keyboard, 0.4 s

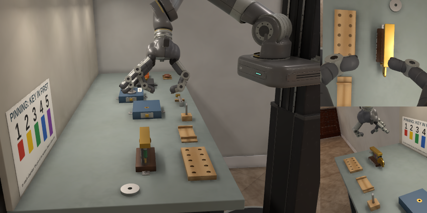R 0 277 1043, -4 90 -44, -100 -6 -4, 47, tips 0 -36 157, 30 125 157, 0 34 160, -30 122 159. Base. Camera 504, -1 30 95, 100 3 0

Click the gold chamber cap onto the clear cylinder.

> d22 r15 w13
